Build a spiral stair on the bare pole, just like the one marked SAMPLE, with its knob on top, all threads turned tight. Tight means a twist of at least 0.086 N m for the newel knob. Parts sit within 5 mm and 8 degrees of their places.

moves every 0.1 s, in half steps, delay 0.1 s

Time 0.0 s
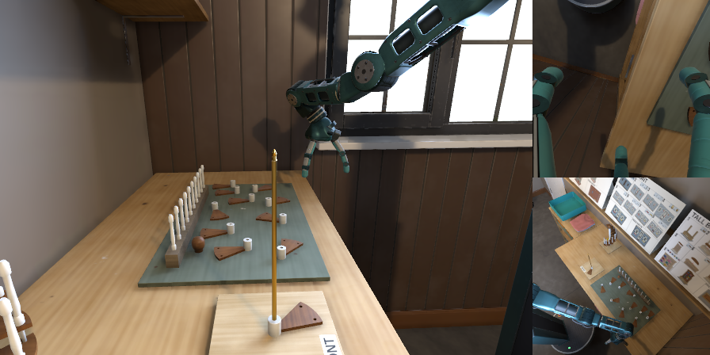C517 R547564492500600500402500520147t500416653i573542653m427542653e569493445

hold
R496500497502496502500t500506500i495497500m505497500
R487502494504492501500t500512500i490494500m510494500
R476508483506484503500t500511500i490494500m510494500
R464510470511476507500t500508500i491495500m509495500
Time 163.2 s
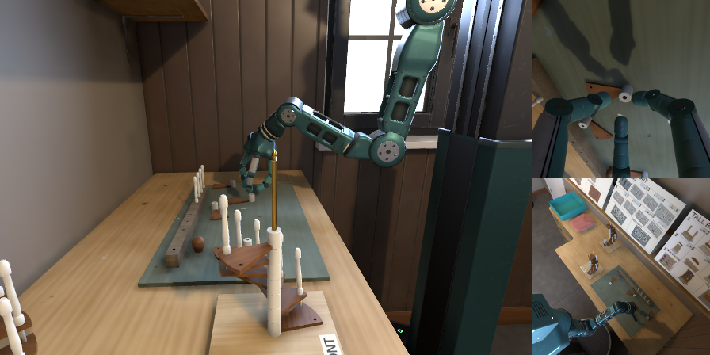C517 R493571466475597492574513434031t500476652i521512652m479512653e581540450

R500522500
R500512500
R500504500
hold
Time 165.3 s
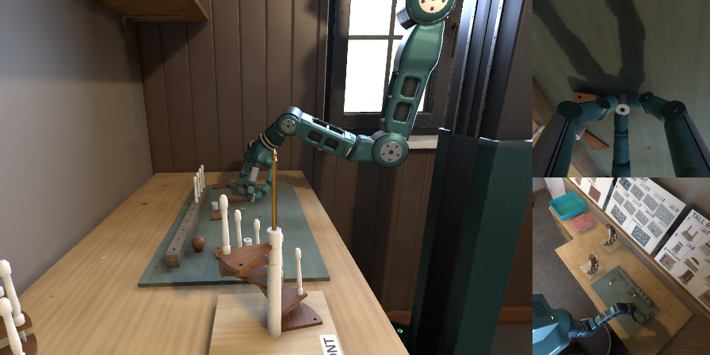C517 R492576466475597492574513434011t500487651i514508652m489506652e583540450

R499472496
R499474490500498500500
R497476474498492500500
R494476454498486500500
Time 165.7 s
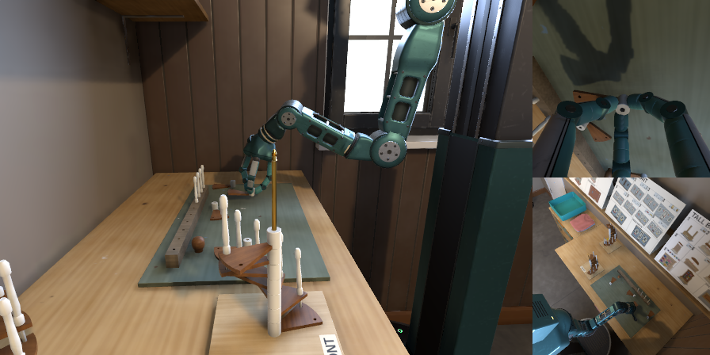C517 R492571465475597492575513435011t500487651i514508652m489506652e581540450

R495472430498482502500
R496466410498476502500
R500460393498470502500
R503456383498468502500
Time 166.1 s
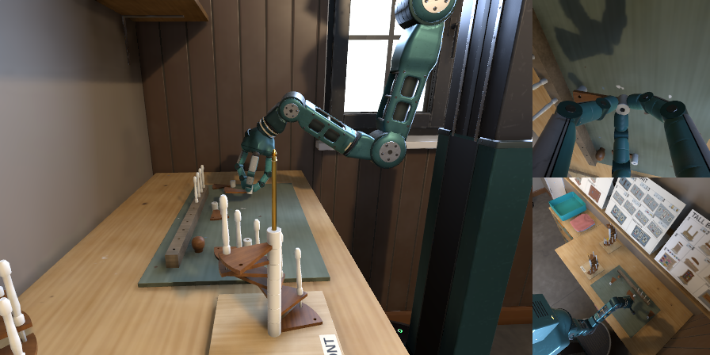C517 R491565451475596487583514445011t500487651i514508652m489506652e580540448

R508454376498466502500
R514454375500466500500
R514452375500468500500
R512450375502468500500
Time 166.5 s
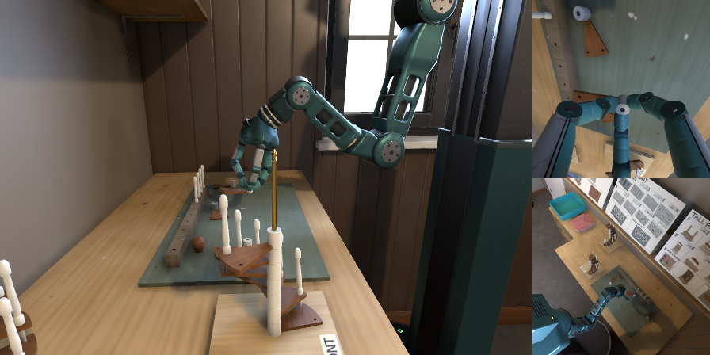C517 R493557428477596482592515464011t500487651i514508652m489506652e576539443

R510448374502468498500t500508496i486491491m512494493
R506446374503470496500
R502442375503472496500m512494493
R500438377504474498500i486491492m512494493
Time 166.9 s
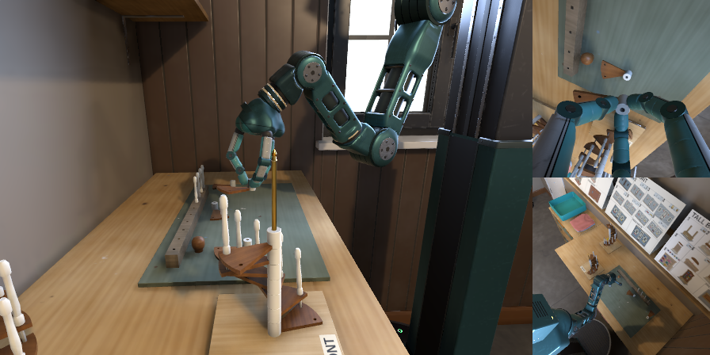C517 R495544397483597480598515489011t500487651i514508652m489506652e566534431

R502434379504476498500i486491492m512495493
R504430378504476498500i486491492m512495494
R509428382503476496500i486491492m512495494
R513426385503476496500i486491492m512495494
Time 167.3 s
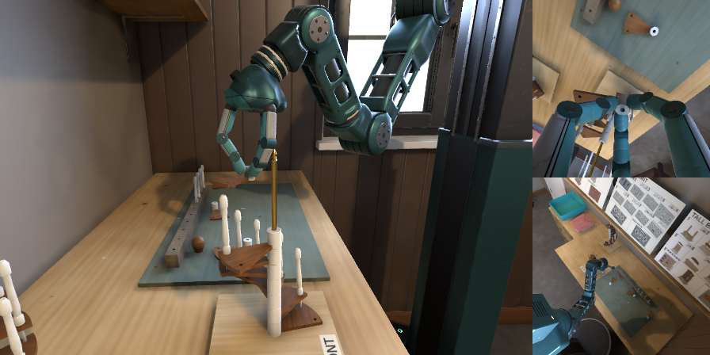C517 R496532374488597481599513506011t500487651i514508652m489506652e555523413

R520426391504476498500m512495493
R525432400502478498500m512495493
R526446418500482498500m512495493
R524460436500484500500i486491492m512495494
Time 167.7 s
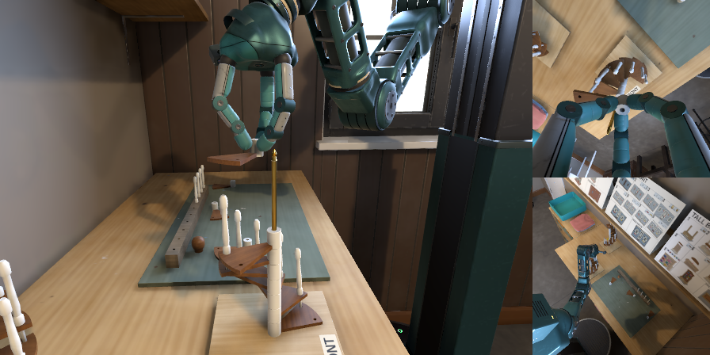C517 R500515347495598483596509526011t500487651i514508652m489506652e550507396

R519478457500488500500i486491492m512495494
R511492474i486491491m512495494
R505500489498498500500i486491492m512495494
Ri486491492m512495494
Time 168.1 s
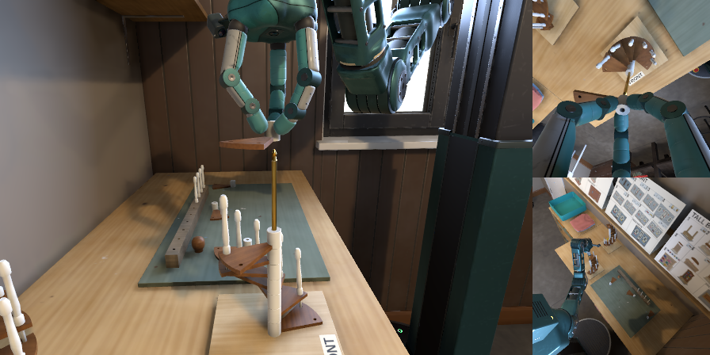C517 R504510337497599483594508534011t500487651i514508652m489506652e551500390

Ri486491492m512495494
Ri486491492m512495494
R500502500t501507497i487492493m511496495
R502504500504500499500t501506498i489493494m509497496
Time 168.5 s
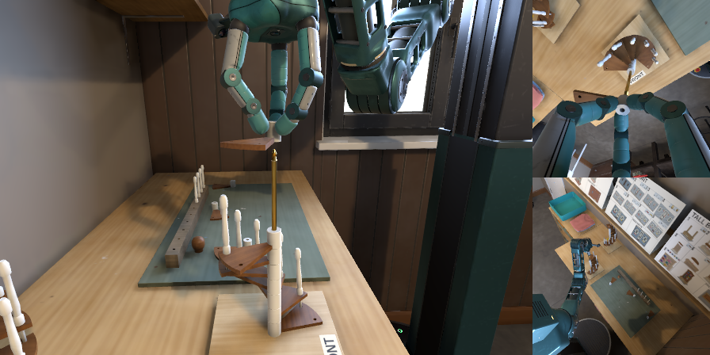C517 R504510336497598483594509534011t500487651i514508652m489506652e551501390

R502508500508500499500t501504498i491494495m508498497
R502512498508500501500i491494495m507498497
R502516498506500501500t500504498i492495495m506499497
R502518500t500503499i493495496m505499498
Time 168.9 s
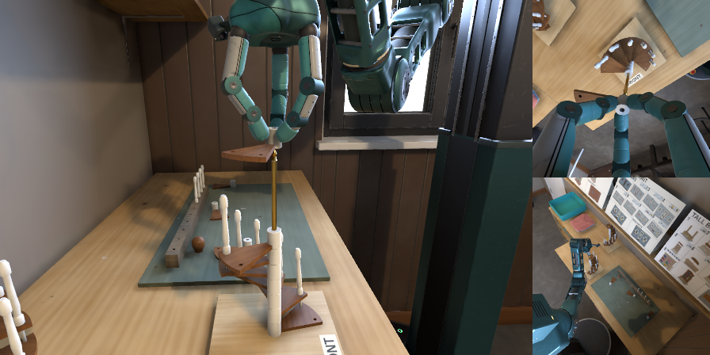C517 R504512336497599487594507534012t500486652i514508652m489507652e551500389

R500518500i493495496m505499498
R500512500m505499499
Ri493495497m504499499
Ri494495497m505499499
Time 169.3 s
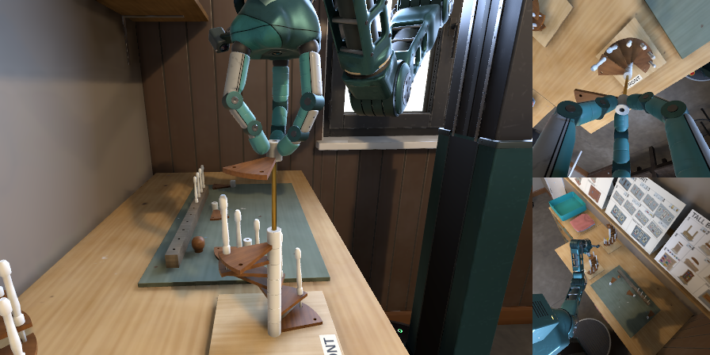C517 R504515336497599488594507535013t500486652i514508652m488507653e552502390

Rm505499498
Rt500501499i496497497m503500498
Ri496497498m503500498
R498508502498500500500i495496497m503500498
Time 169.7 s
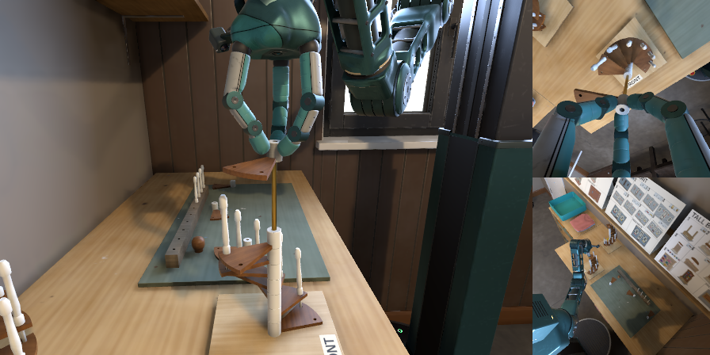C517 R505515336497599488594507535013t500485652i515509652m488507653e552502390

R498520502496498501500m503500499
R500532502486496502500m503500499
R501542504476496503500
R501546506468496502500
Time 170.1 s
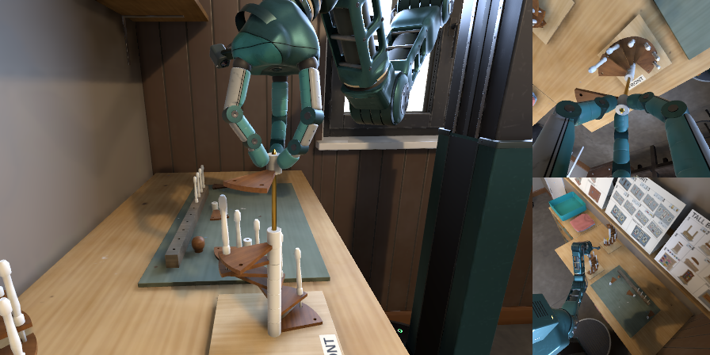C517 R504520336496598481593511536014t500485652i515508652m488507652e553506393

R499544506466494502500
R501544504466494502500t500502499i496497498m503499499
R501546504466494502500
R500542502474496503500
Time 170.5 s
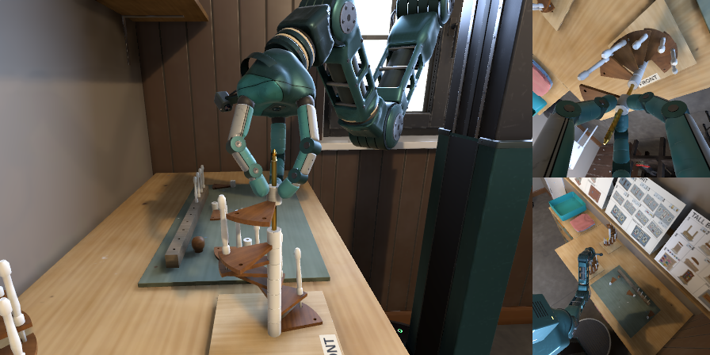C517 R504529337495590458591521535014t500485652i515508651m487507653e557519405

R500536500486498502500t500503499i496497499m505499498
R500528500
R500522498498500500500
R500514498
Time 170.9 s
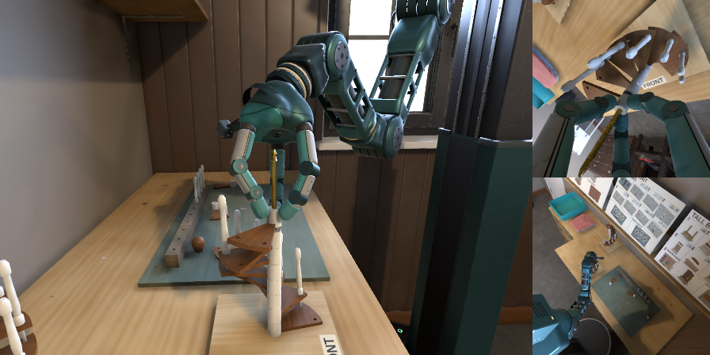C517 R504536337495586449590526535015t500484652i515508651m487508653e561526413

R500508498i496497498
Rt500504498i495496498m506498497
Rt500505498i495496498m506497497
Ri495496498m506497497
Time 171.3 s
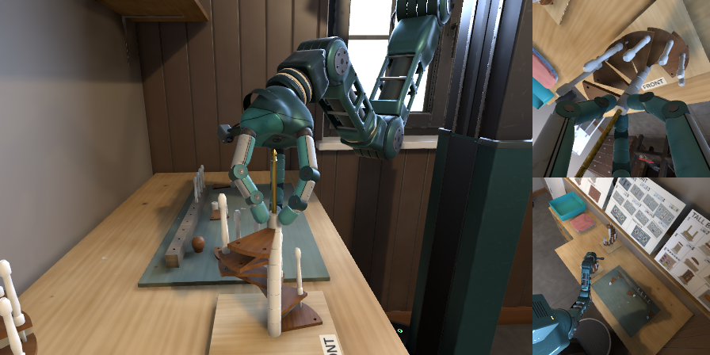C517 R504537337495586449590526534015t500484652i515508651m487507653e562527413

Ri495496498m506497497
R500502500i495496498m506497497
R500502502t500503499i497497499m504498498
Rt500501500i499499500m501499500
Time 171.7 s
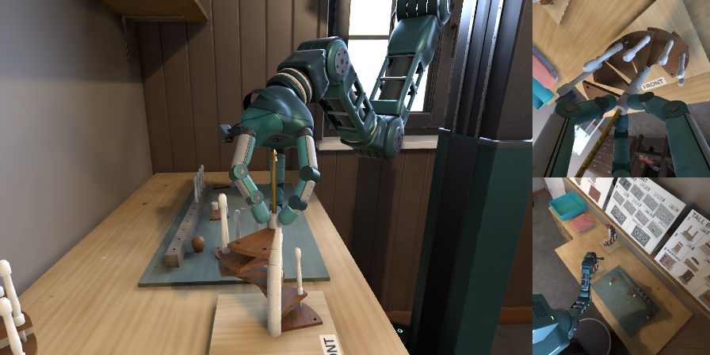C517 R504537337495586449590526534015t500484652i515508651m487508653e562527413

Rt500499500i501500500m499500500
Ri502501500m499501500
Rt500498499i502501500m498501499
Rt500498499i503502500
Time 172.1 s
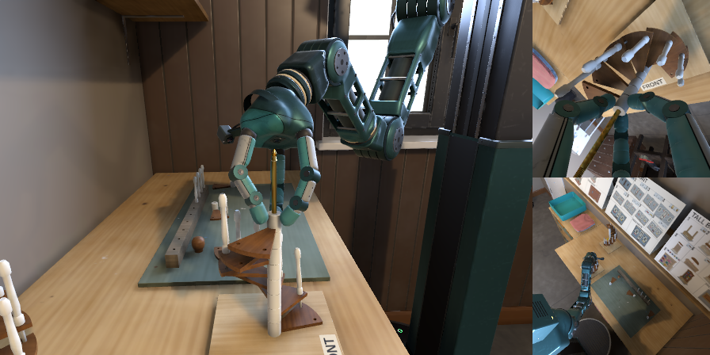C517 R505537338495586449590526534018t500483653i516509652m485508653e562527414

Rt500494500i506503501m494504500
hold
Ri502501500
hold
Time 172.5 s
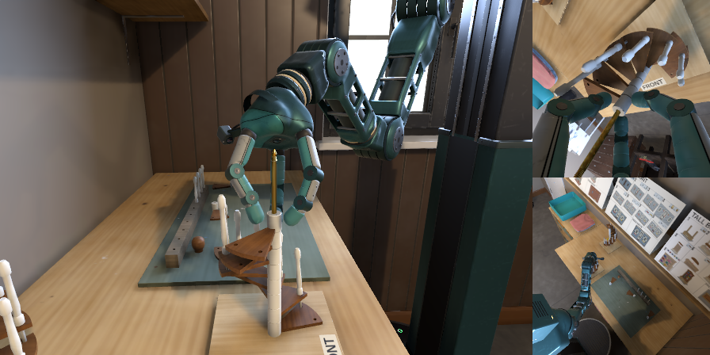C517 R505537337495586449590526534030t500477653i521512652m480512653e562527414

hold
hold
R500492512i500500501
R501486524
R503480536m500500499
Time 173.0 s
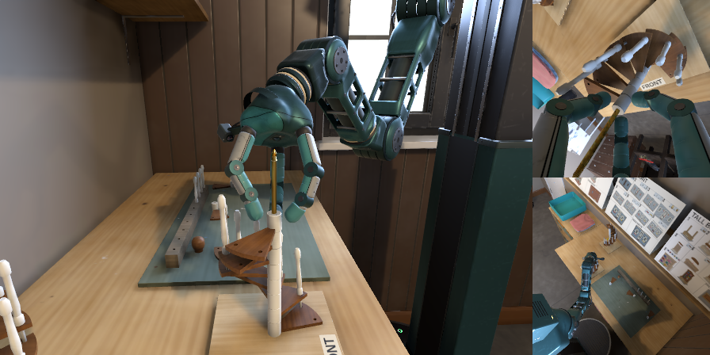C517 R504536339495586449590526534031t500476653i521512652m479512653e562527414

R501478542t500503500i498499500m504498499
R492488543502504498500t500502499i498499499m503498499
R480500545506508497500t500505498i494496497m506496497
R463510557508514497500t500503500i496498500m503498500
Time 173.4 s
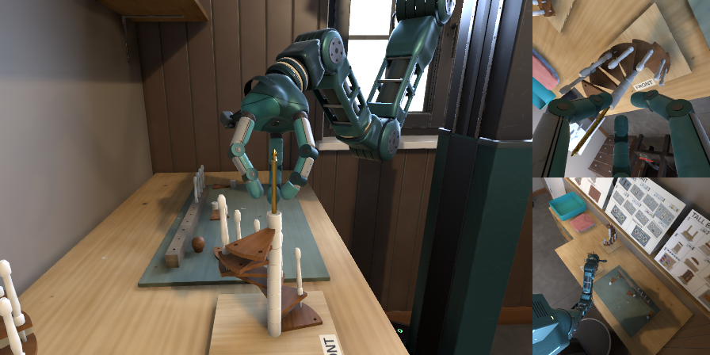C517 R504533348494586450591525533026t500479652i519511652m482510652e562528417

R451514575510520497500t500501500i498499500m502499500
R446520598512524496500t500502499i497498499m503498499
R444524614514528496500t500499500i499500500m499500500
R445524622514532496500t500503500i496498499m503498499
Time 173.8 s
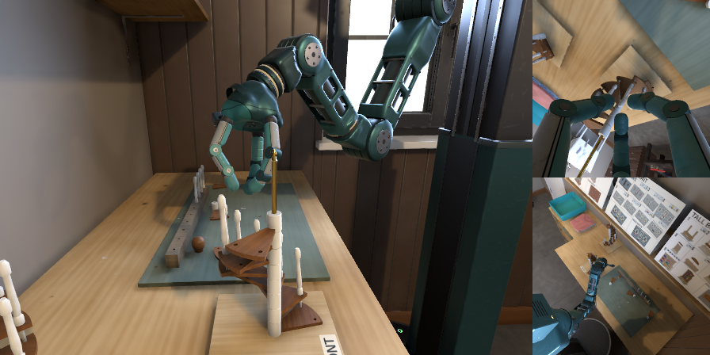C517 R493537366489590457596521520018t500482651i515508651m486508651e559529422

R450522625514532496500t500503500i497498499
R452522625515532494500t500500501i502501501m499501501
R449520624515532494500m497502502
R443518622517534494500
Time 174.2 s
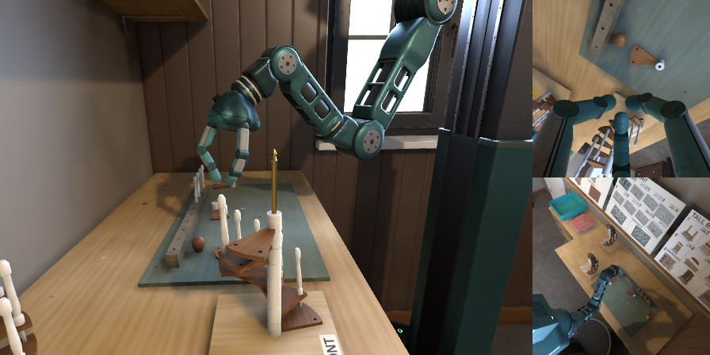C517 R482542393484594470599516498016t500483652i514508651m486508651e557530430

R437518621519534491500
R432516616519532488500
R430514614518530486500
R433514609516528484500
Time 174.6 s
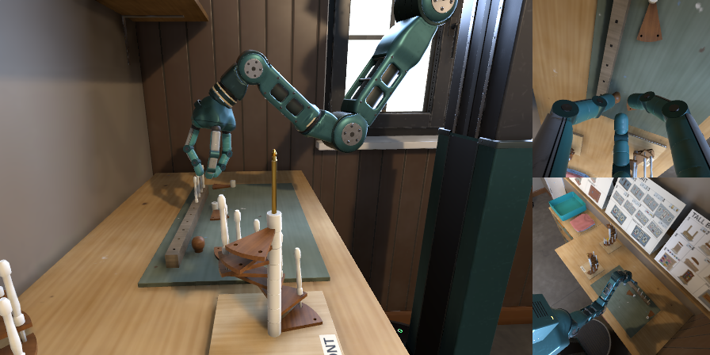C517 R471545417486598484597511479019t500482652i516509652m484509652e549527436

R441514606516526484500
R454512593514522486500
R465512573511516489500
R480516547507510493500
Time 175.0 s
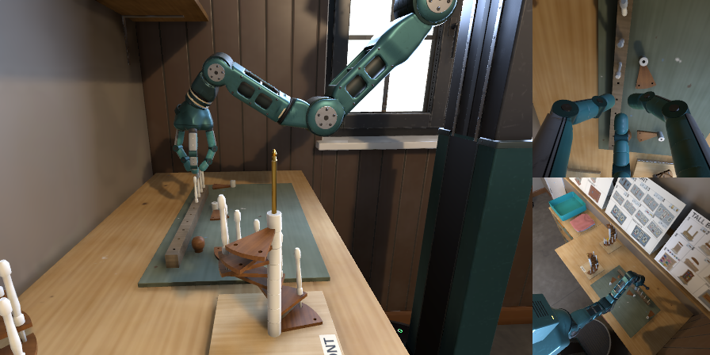C517 R458548442498600497592501460020t500482652i516509652m484509652e537518441

R489516528506506497500
R495512511
hold
hold
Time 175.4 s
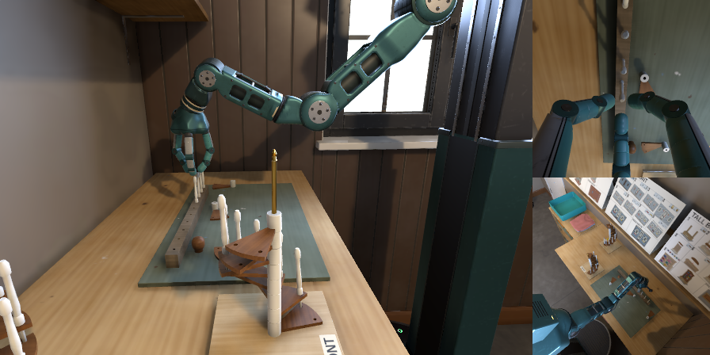C517 R455551447500600500590500457020t500482652i516509652m484509652e534515444

hold
R502508498
R502518498500502500500
R502528498
R500534500
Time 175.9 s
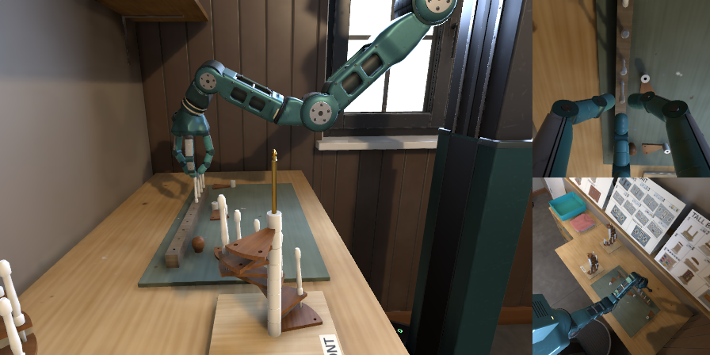C517 R456553447500600500590500456020t500482652i516509652m484509652e534516443

R500532500
R500524500
R502512500
R500504500
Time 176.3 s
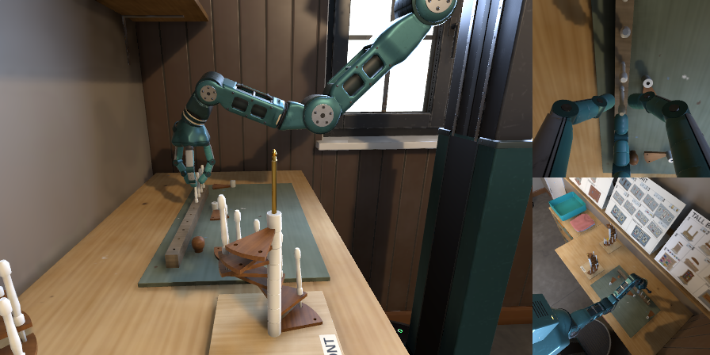C517 R456560447500600500590500456020t500482652i516509652m484509652e535517443

hold
R500500500t500503500i498499500m502499500
Rt500505500i496498500m504498500
Rt500505500m504498500
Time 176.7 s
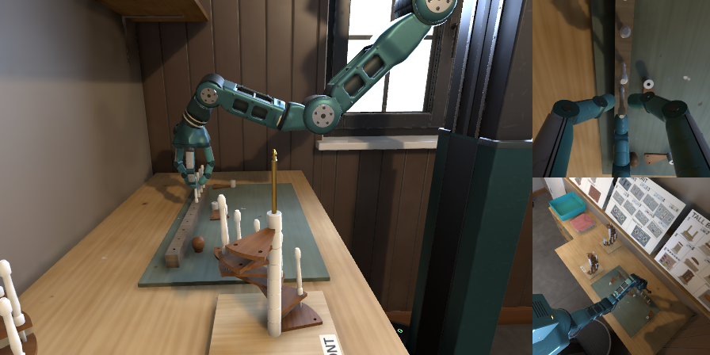C517 R456560447500600500590500456017t500484652i515509652m485509652e536517443

Rt500505500i496498500m504497500
Rt500505500i496498500m504497500
Rt500505500i496498500m505497500
Rt500505500i496498500m505497500
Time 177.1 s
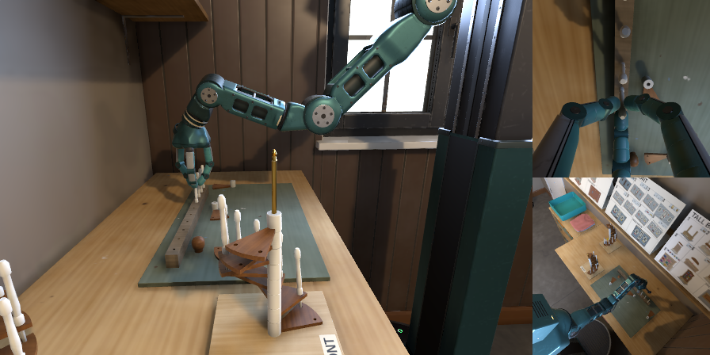C517 R456560447500600500590500456005t500490653i510506652m490506653e536517443

Rt500501500i499500500m501499500
Rt500503498i495497497m505497497
Rt500506496i491495494m509495494
Rt500509495i489493493m512493492
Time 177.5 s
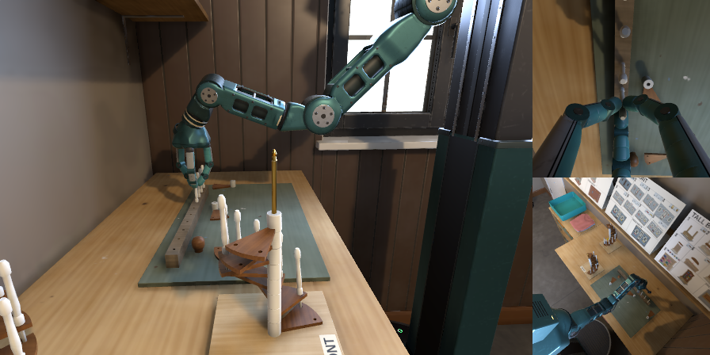C517 R456560447500600500590500456002t500492653i509505653m491505653e536517443

Rt500508496m511494493
hold
Rt500507496
hold
R500498500
R500486500
R500472500
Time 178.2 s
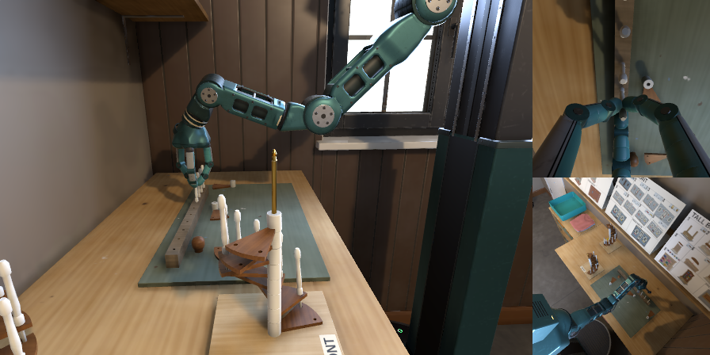C517 R456560447500600500590500456001t500493652i509505652m492505652e536517443

R500462500
R500458498
R502468486500498500500
R506480469498496500500
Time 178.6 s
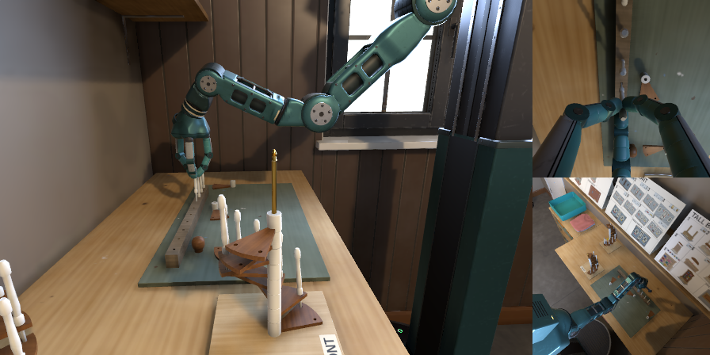C517 R456553447500600500590500456001t500493652i509505652m492505652e534516443

R511486444498494502500
R514486420497492504500
R514484393493490507500
R514478375491488509500
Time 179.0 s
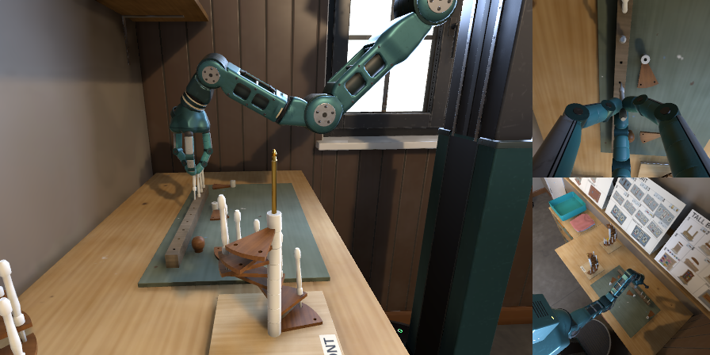C517 R457549435498600498591502460001t500493652i509505652m492505652e535516438

R513476363489488509500
R512474359487488510500
R510470358487488510500
R508468360487488508500
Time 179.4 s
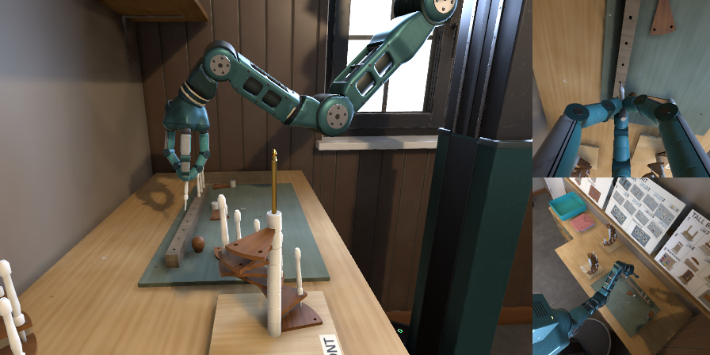C517 R460544407491599491594506468001t500493652i509505652m492505652e538516427

R508466360489486506500
R510464360489486506500
R516460361491486505500
R523458364494484503500
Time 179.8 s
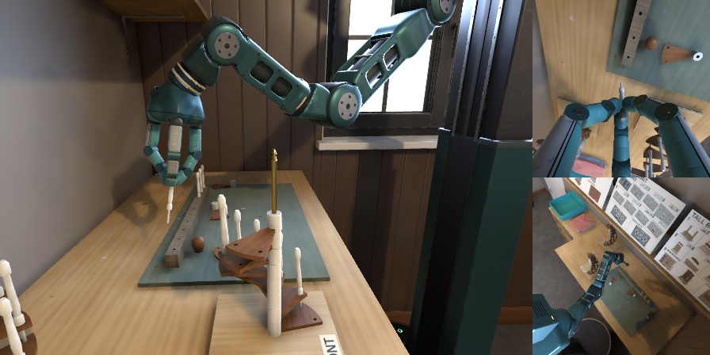C517 R462537376487597481597508477001t500493652i509505652m492505652e538509413

R531456367498482500500
R540454374500480498500
R552456388505478495500
R560458403511478494500
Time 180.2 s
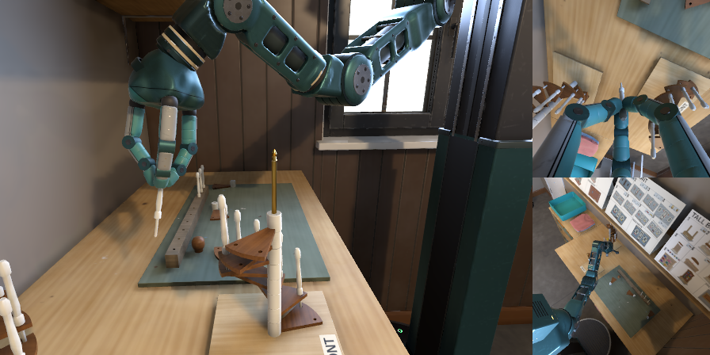C517 R468527347490597478599508489001t500493652i509505652m492505652e538496398

R569462423517476494500
R573468440519476491500
R571476457519476491500
R561484474519478493500
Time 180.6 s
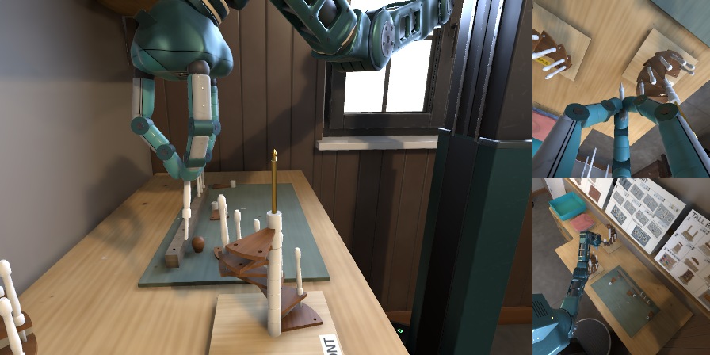C517 R483520329498599489600503507001t500493652i509505652m492505652e542482386

R545496486515484494500
R528504494510492497500
R512504498504496498500
hold
